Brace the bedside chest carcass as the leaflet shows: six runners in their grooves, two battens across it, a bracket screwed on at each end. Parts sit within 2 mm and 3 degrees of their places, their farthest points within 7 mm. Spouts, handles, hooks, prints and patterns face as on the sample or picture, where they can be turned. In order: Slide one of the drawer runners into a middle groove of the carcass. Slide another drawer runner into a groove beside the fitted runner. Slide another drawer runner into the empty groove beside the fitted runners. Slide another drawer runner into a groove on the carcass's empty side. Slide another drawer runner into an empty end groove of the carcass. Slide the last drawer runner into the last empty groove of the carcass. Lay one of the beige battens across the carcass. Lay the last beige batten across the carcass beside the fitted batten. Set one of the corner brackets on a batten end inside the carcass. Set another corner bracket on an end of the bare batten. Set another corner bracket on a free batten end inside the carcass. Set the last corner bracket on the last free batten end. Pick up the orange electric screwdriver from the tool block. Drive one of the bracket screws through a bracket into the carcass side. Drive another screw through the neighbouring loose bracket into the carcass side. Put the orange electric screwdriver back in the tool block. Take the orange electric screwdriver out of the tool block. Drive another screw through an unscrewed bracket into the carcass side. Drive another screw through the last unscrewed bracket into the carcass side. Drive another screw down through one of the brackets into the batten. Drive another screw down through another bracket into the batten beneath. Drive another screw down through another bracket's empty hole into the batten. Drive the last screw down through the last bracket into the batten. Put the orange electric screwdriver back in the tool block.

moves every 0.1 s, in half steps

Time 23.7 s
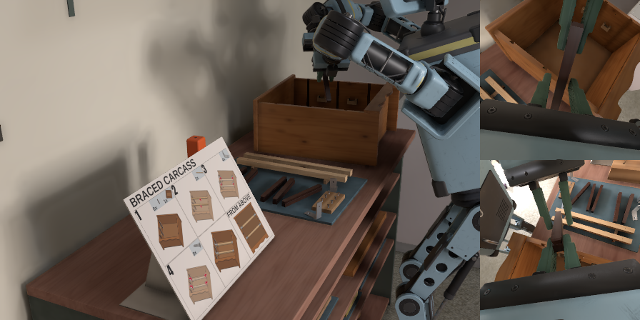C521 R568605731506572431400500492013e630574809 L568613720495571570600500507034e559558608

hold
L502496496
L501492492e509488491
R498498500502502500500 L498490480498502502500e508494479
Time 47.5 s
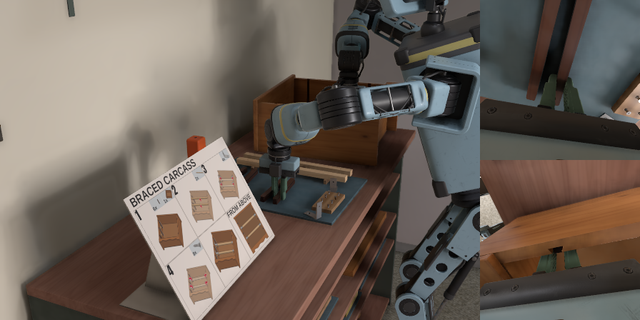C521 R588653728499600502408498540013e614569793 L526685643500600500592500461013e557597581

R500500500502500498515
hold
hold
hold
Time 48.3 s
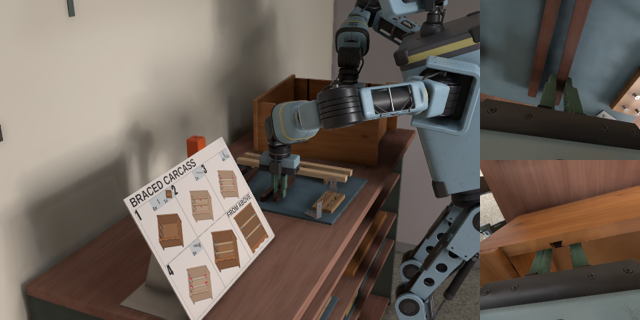C521 R588649728500600503409499540028e615566793 L526682643500600501592500461013e557597580

R500436504 L518444524514500495500e511478487
R502438504 L530426541521498492500e514474483
R502448502 L540412559529498489500e516478478
R500470502 L549406570535498485500e514484481
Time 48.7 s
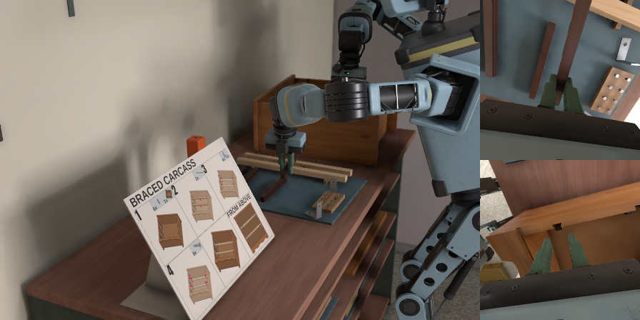C521 R589636728500600502409499540028e620560794 L533665654507598519593501462013e560592577

R498486502 L553398575537496484500e514486481
L554396577539496484500e511488487
L556398577539498484500e509486489
L554396577539498484500
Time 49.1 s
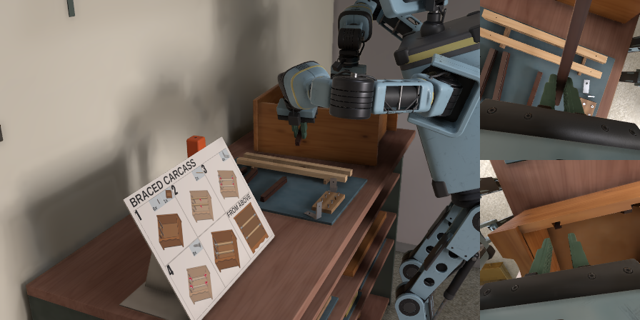C521 R588635729500600503409499540028e621560794 L545642671516587546594501465013e562588574

L551398573539498484500
L546412562533498485500
L537430549527498487500
L523454534519498492500
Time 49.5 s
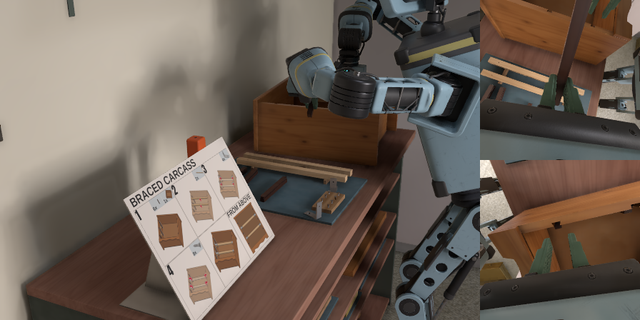C521 R588635729500600503409499540028e621560794 L554624683523573565594500467013e562587574

L512476519510500495500
L505490508504500498500
L500498502
hold
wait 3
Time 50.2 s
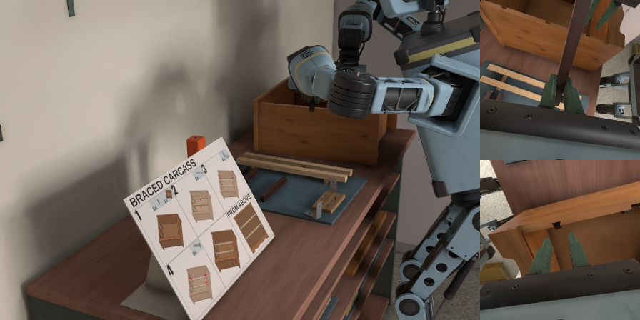C521 R588635729500600503409499540028e621560794 L555622685524571567594499467013e562587574

L500502500
hold
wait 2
R493488495492498503500
R483472488484498505500
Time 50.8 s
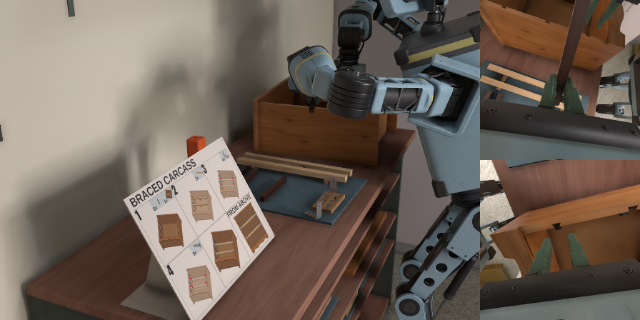C521 R587633728498600499408499540028e622560795 L555622685524571567594499467013e562587574

R466448477471498511500
R451424467457496516516
R440404460446494519500e530522537
R436394456440494522500
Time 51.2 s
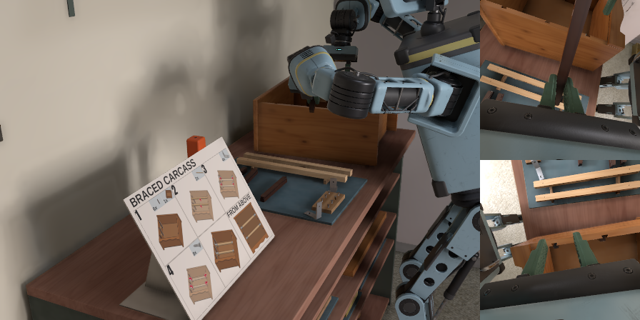C521 R576615720487593465407501536044e627564802 L555622685524571567594499467013e562587574

R436398456442496522500
R442414457450496519500 L500502498
R454438464461498516500
R471464473475498510500
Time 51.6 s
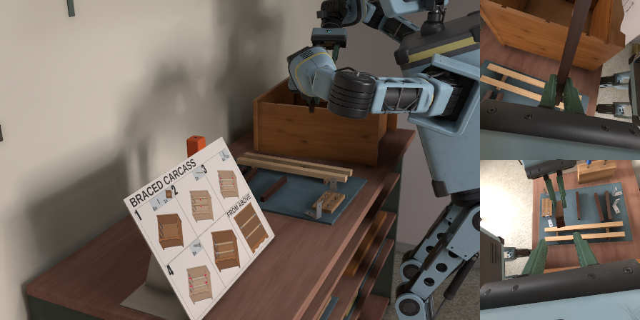C521 R565599711478573436406501533044e626571805 L555622685524571567594499467013e562587574

R486486483488498505500
R495498492496500502500
hold
R500504500
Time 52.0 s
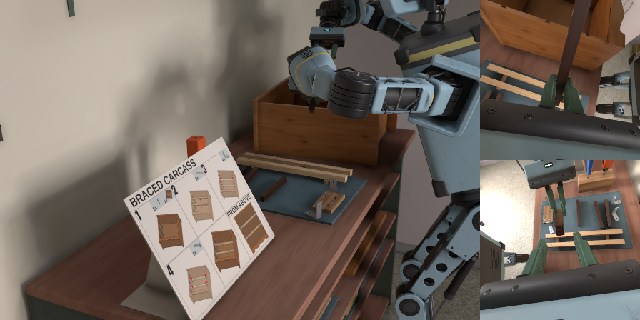C521 R564598710477571433406500533044e625572805 L555622685524571567594499467013e562587574

hold
hold
R498504496500500500488
R495508492500502498500
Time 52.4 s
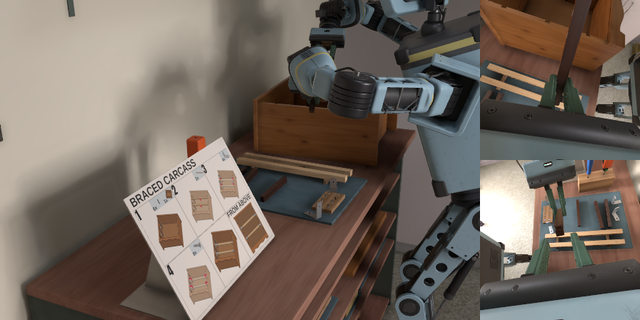C521 R564599709477571433406500533032e625572805 L555622685524571567594499467013e562587574

R493514485
R490520479502502500500
R490526475
R492528475e480496484
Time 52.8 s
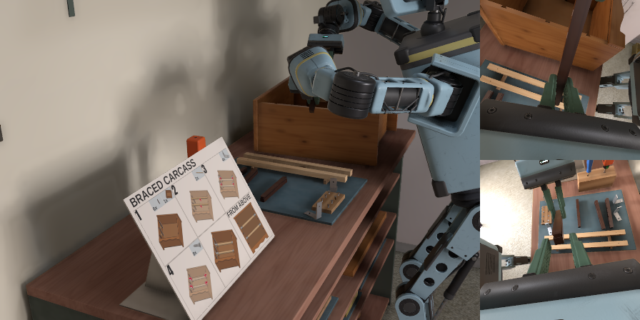C521 R562603704477572434406501534032e621572802 L555622685524571567594499467013e562587574

R492522481e487496487
R495514486
hold
hold
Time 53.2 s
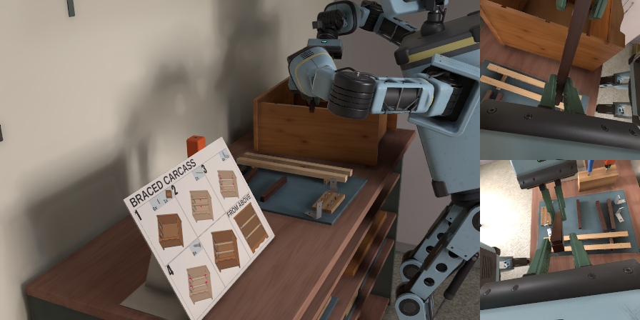C521 R561606702476572434406500534032e619572800 L555622685524571567594499467013e562587574

hold
R500500500500500500468
hold
hold
hold
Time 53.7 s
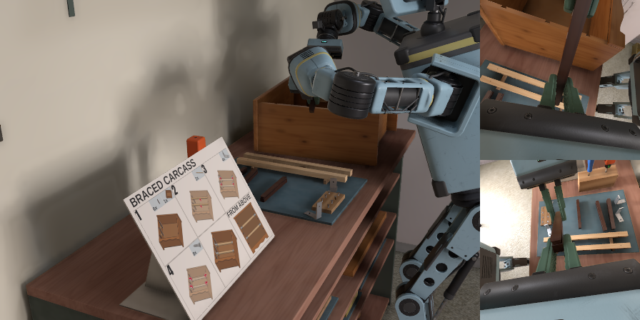C521 R561606702476572434406500534013e619572800 L555622685524571567594499467013e562587574

hold
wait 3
L500500500500500500521
hold
hold
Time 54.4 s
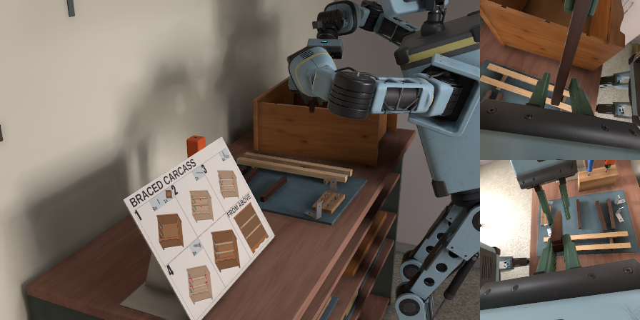C521 R561606702476572434406500534013e619572800 L555622685524571567594499467034e562587574

hold
L500498498
L497492492
R498500504502500498500 L490492483498500502500
R493500511504500498500 L481500474492502505500e509490489
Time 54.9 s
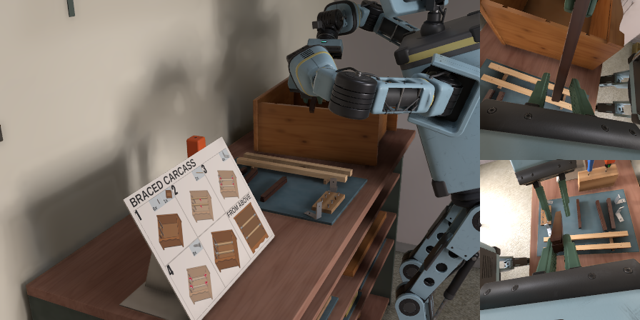C521 R561606702477572435406501534013e619572800 L554621683523571566594500467034e563587573

R483498530512502495500 L468520463483504508500
R469496555521502492500 L452546456471504513500
R455496579531502487500 L439574452462506520532
R443494600539502484500 L431596448456508522500
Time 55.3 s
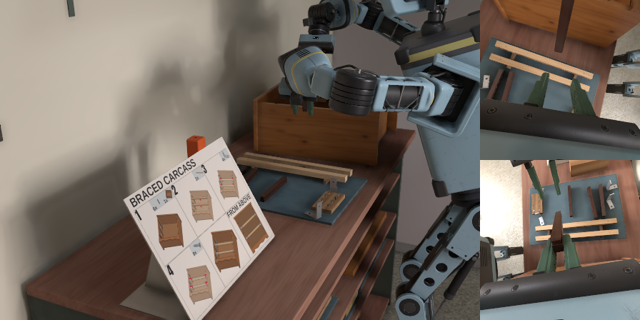C521 R554605714481582446407502536013e618570798 L544631673518585550593502463044e562585575

R437492615545504484500 L426606445452510523500e474496543
R433490621547504484500 L426608445450510523500e472496547
R435492619547504484500 L433600450454508520500e471500553
R439496614545504484500 L444592457459506516500
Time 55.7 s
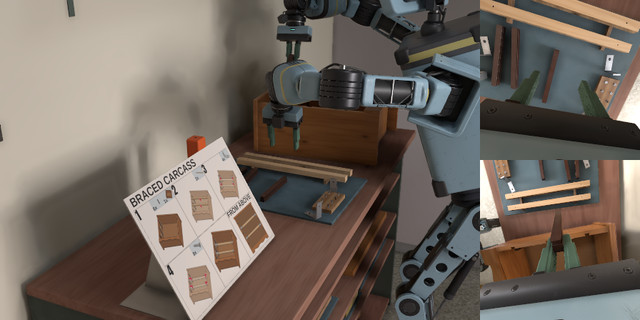C521 R540603739492597477408502539013e612564787 L529654662506599516590501456066e556586584

R449498595539502486500 L457572470471506513500
R462504570529502491500 L476554482483504508500
R476508544520502496500 L489530491492502505500
R490510521 L498512496
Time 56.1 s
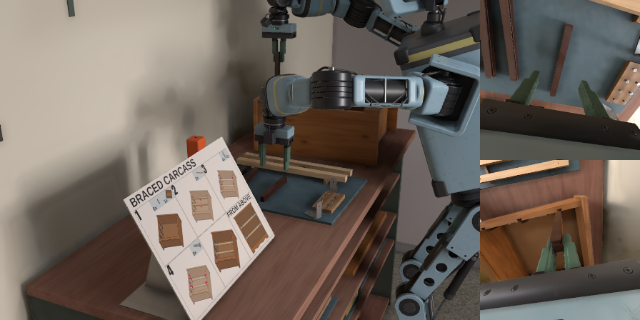C521 R532603755500600499409500541013e605564776 L523666657500600500588500453066e553588590

R497508506504500500500 L500502500
hold
R500502500
hold
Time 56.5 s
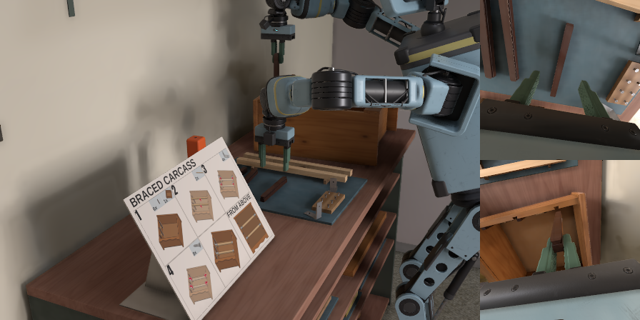C521 R531604756500600500409500541013e604565776 L523666657500600500588500453066e553588590

R500500500
hold
hold
L500498500
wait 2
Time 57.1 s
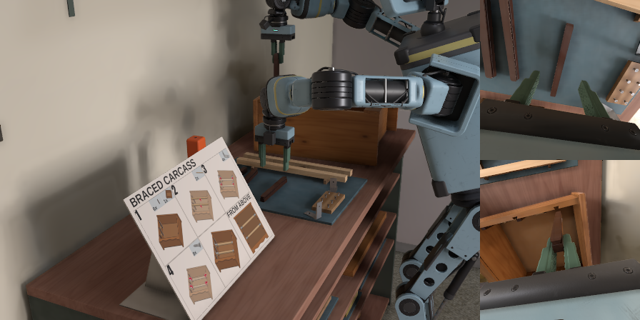C521 R531604756500600500409500541013e604565776 L523666657500600500588500453066e553588590

hold
R500502496 L500506500500500500463
R497502492500500498500 L500516500
R497502490 L500530500
R497502488 L498540498
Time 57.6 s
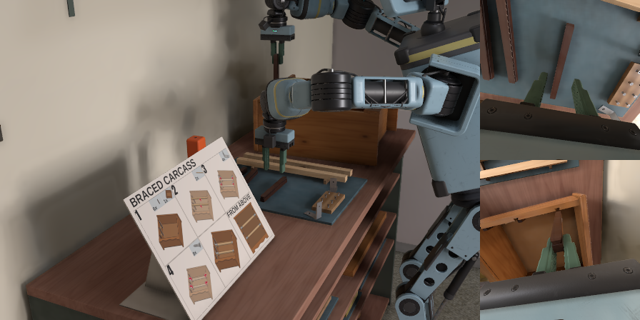C521 R531605755501600500409501541013e603565775 L523669657500600500588500453035e553590590

R497502492 L500550498498498500500
R497502494500500498500 L500554500
L500550500500500500500
L498544500
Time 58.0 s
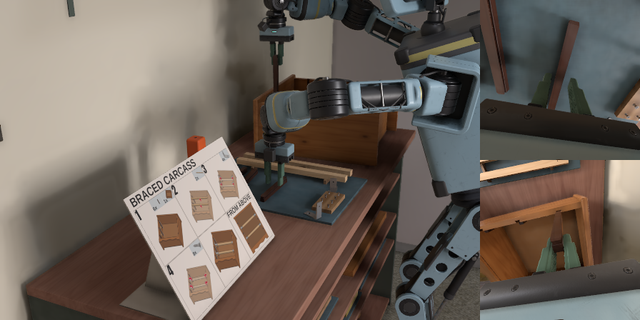C521 R530605753502600500409502541013e602566773 L523681657500600499589500453029e551595592

L498532500
L500520500e498502504
hold
L500502500
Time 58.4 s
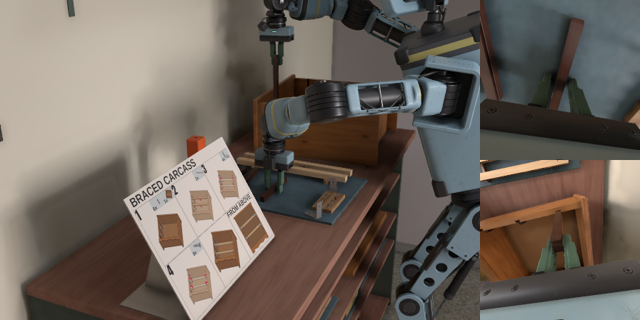C521 R530605753502600500409502541013e602566773 L523686657500600500589500453029e551597594

hold
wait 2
R500502500 L500500500500500500471
R500504500
R500506500
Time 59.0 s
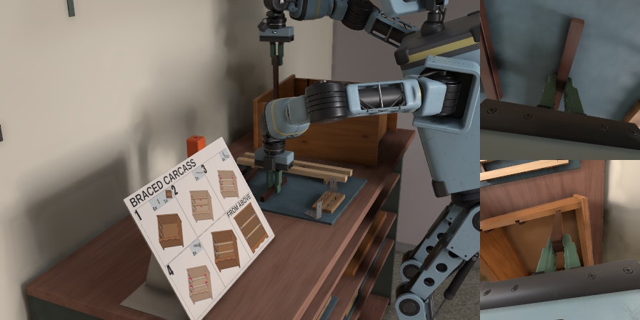C521 R530606753502600500409501541013e602566774 L522686657500600500589500453014e551597594

R500508502
R500508502
R500510500
R500518498
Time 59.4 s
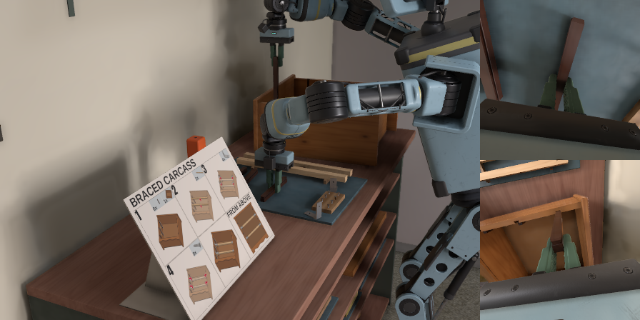C521 R530607753501600500409501541013e603566774 L523686657500600500589500453013e551597594

R500522498
R500520500
hold
hold
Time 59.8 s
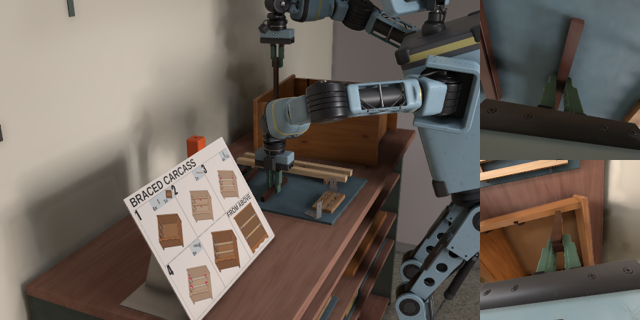C521 R531607753500600500409500541013e603566775 L523686657500600500589500453013e551597594

L498492502
L498482504
L501462514506498499500
L505444528512494497500
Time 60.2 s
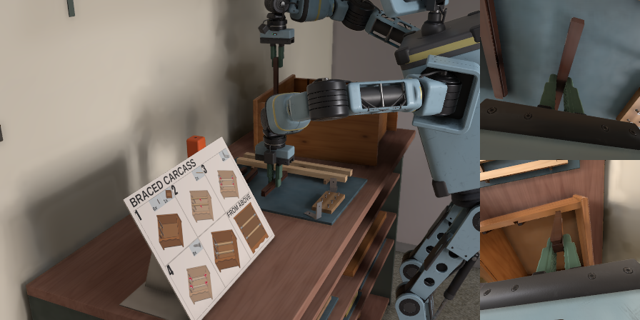C521 R531607753501600500409501541013e603566775 L523680659500600503589501454013e551595593

L509424549520490496500
L512408567527488493500
L514400581531486493500e504474498
L514398589535486491500e502472504
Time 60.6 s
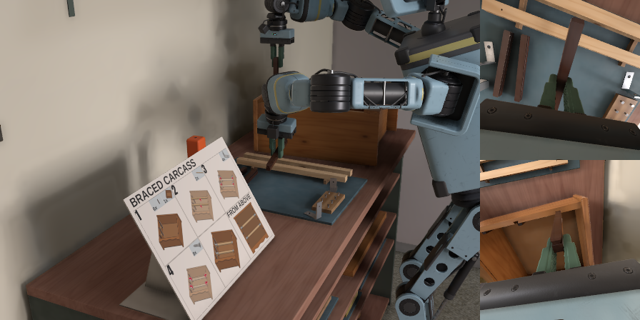C521 R531607753501600500409500541013e603566775 L526659674503597524593506464013e552590591

L517396591535486489500e501476508
L517394591535484489500e499478512
L517396591537484488500e498480516
L516396589537486488500
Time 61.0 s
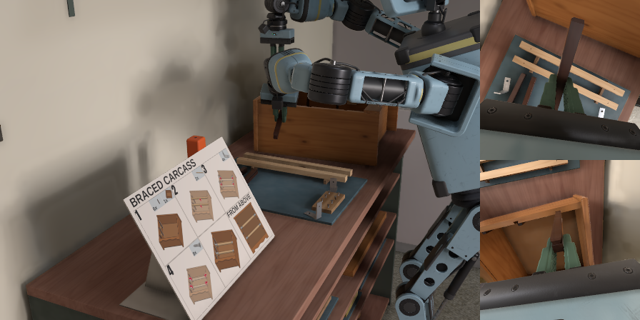C521 R531607753501600500409500541013e603566775 L530636694507587550597506477013e552585594

L516398585535488487500
L514406579531488487500
L510424563525490490500
L506446546519494492500
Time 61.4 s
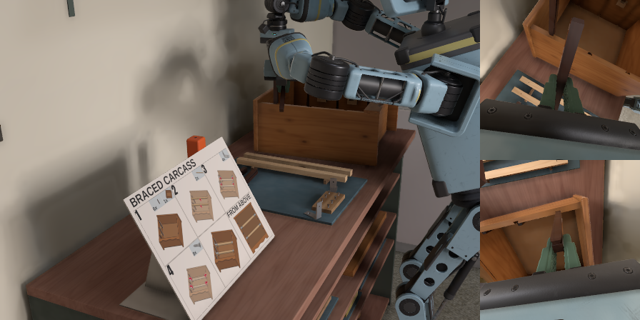C521 R531607753501600500409501541013e603566775 L533617709509573567599501486013e551583599

L502470524512496495500
L499488510
R498512498
R498506500
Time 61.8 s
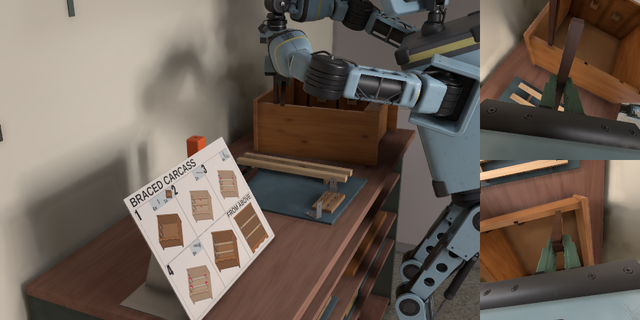C521 R530607753501600500409501541013e603566775 L533614712509571570599500487013e551582601

R496504500
R496504500 L500500500
R502504498
R508504495e509488505
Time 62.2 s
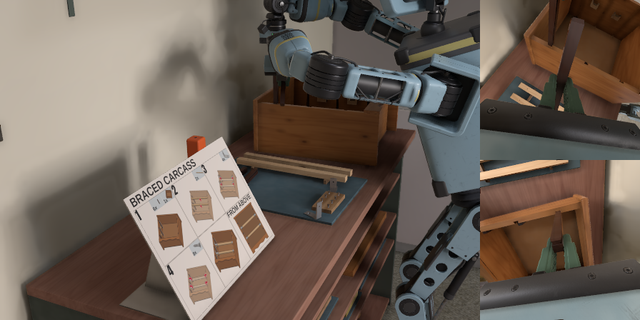C521 R530607753501600501409501541013e602566774 L533614712509571570599500487013e551582601

R506506495e506492503
R501506494
R494506497
R490506501
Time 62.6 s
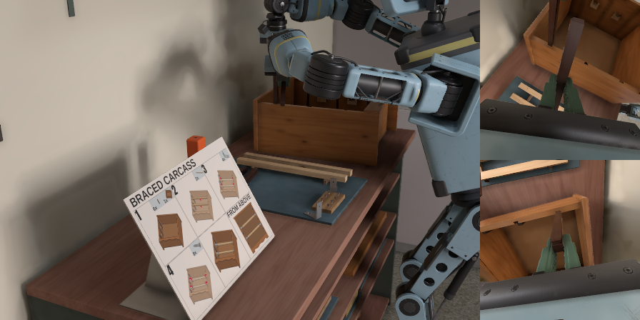C521 R530607753502600501409501541013e603565774 L533614712509571570599500487013e551582601

R494506505
R501506508
R505506506
R508506501
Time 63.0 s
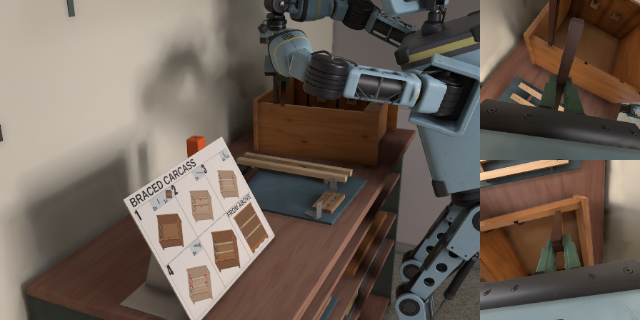C521 R531607754501600499409501541013e603566775 L533614712509571570599500487013e551582601

R504508498
R498510498
R496518498
R498526498
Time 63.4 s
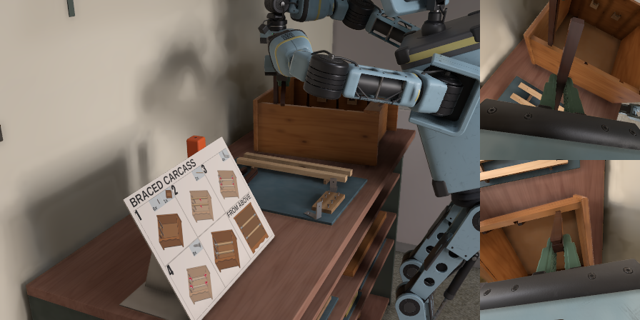C521 R531607753501600500409501541013e603565775 L533614712509571570599500487013e551582601

R498528500
R498526500
hold
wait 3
L494500501
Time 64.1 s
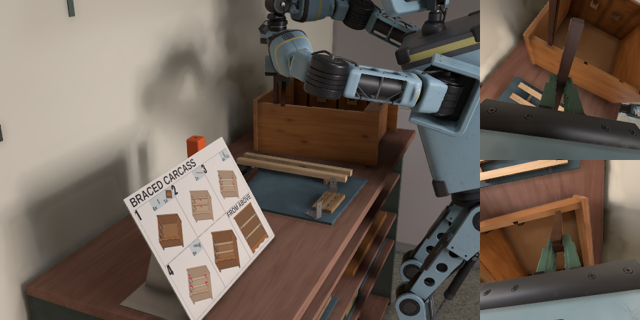C521 R531608753500600500409500541013e603566775 L533614712509571570599500487013e551582601

hold
hold
hold
R498530500
R498536500
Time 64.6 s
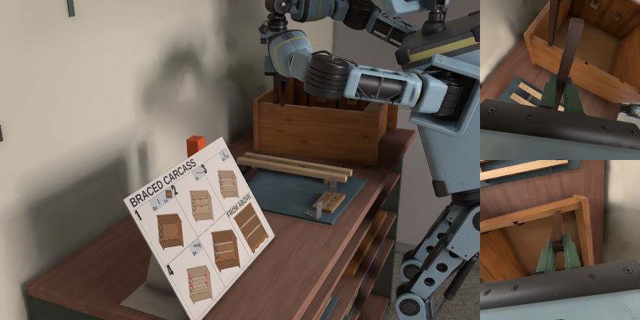C521 R531608753500600500409500541013e603566775 L533614712509571570599500487013e551582601

R498548500
R498562498
R496570498
R498574498
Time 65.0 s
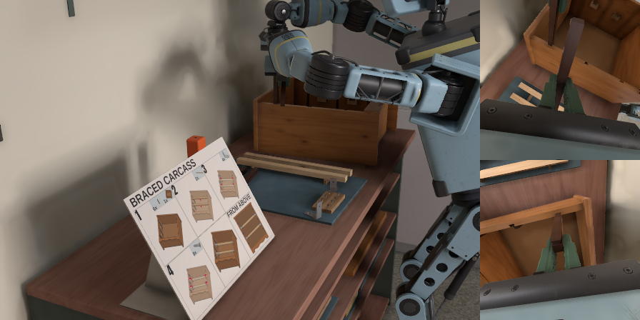C521 R531615753500600500409500541013e603568777 L533614712509571570599500487013e551582601

R498576500
R498580500
R498578500
R500574500
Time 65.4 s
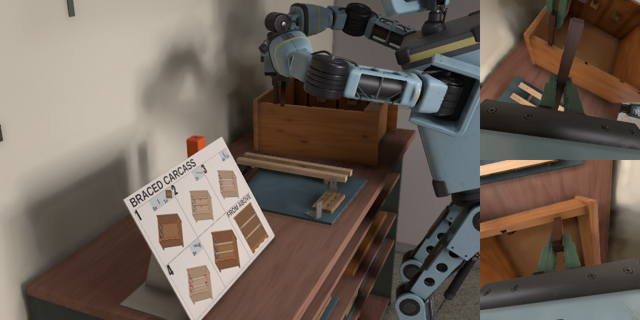C521 R531625753500600500409500541013e602572780 L533614712509571570599500487013e551582601

R500576500
R500576500
R500576500
R500576500
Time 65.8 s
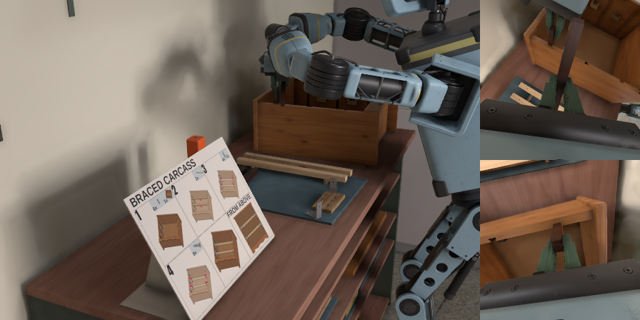C521 R530635753500600500409500541013e602577781 L533614712509571570599500487013e551582601

R500576500
R500578500e492528501
R500576500
R500576500
